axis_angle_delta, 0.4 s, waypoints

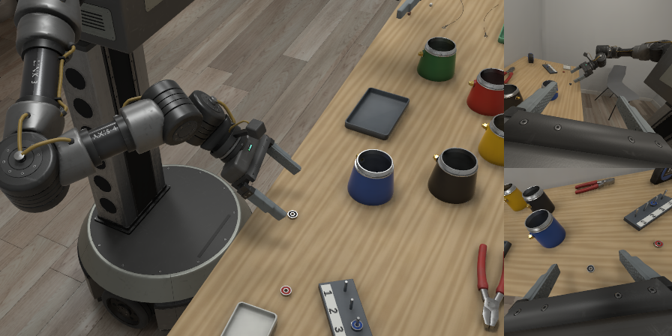R 542 -292 71, 75 16 -64, 21 -98 0, 110. L 549 109 254, -18 -97 -17, -98 17 5, 110. Camera 864 -1015 860, -35 64 -68, 89 46 -2

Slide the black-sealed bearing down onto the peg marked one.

right position: 0.9 0.5 -4.6; gripper: 7.0
left position: 0.0 0.0 0.0
